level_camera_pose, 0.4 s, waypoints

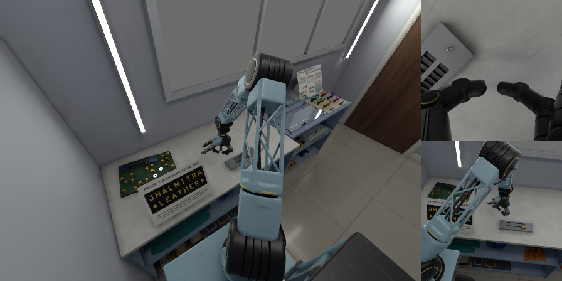R 68 863 783, -2 100 2, -98 -3 18, 15, tips 0 -20 158, 30 121 161, 0 18 161, -30 124 157. Base. Camera 1732, 0 69 72, 100 0 0
R517716446498600502402497518015t500500500i500500500m500500500r500500500 B500500500

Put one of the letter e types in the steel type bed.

R484716441497600500406497466016i500505496m500499500r500499500
